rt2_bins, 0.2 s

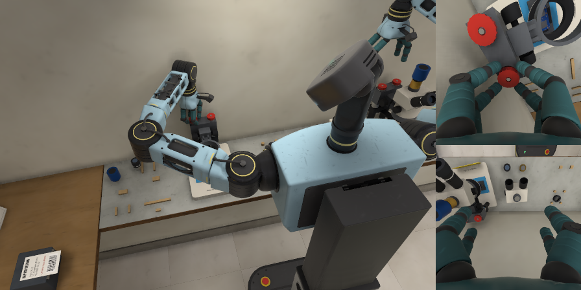R 381 -303 1291, 0 0 -100, 0 100 0, 101, tips 18 -59 131, 19 59 131, -19 59 131, -19 -59 131. L 511 325 1072, 5 0 -100, -90 43 -5, 19, tips 19 18 131, 19 -18 131, -19 -18 131, -19 17 131. Base. Camera -395 339 1875, 68 -7 -73, -19 -98 -8

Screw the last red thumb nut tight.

0 128 128 128 128 128 128 23 128 128 128 128 128 128 128 128 128 128 128 128 128 128 128 123 129 209 233 128 126 128 128 130 128 128 130 128 128 126 128 128 128 128
